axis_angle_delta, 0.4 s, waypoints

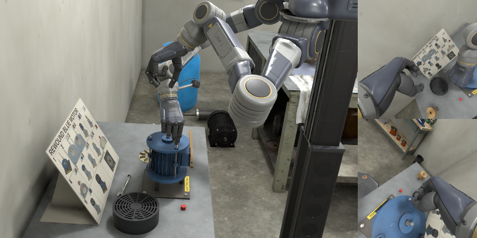R 401 54 225, 0 0 -100, -26 97 0, 0, tips 16 36 124, 17 58 125, 6 44 67, -10 42 59, -22 41 54. L 443 165 472, 2 1 -100, -98 17 -2, 26, tips 15 -27 124, 24 -67 125, 7 -67 125, -10 -40 66, -21 -39 59. Base. Camera 406 1308 898, -1 -90 -43, -100 -2 5

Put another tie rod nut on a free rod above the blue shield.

right position: -0.2 -0.1 -0.1; thumb: 0.1 0.4 -0.1; index: 0.0 -0.4 -0.1; middle: 0.0 0.0 0.0; ring: 0.0 0.0 0.0; little: 0.0 0.0 0.0
left position: 0.0 0.0 0.0; rotation: 0.12 0.06 -0.99 0.7; gripper: 2.6; thumb: 0.0 0.1 0.0; index: 0.0 0.0 -0.1; middle: 0.0 0.0 0.0; ring: 0.0 0.0 0.0; little: 0.0 0.0 0.0
base: 0.0 0.0 0.0
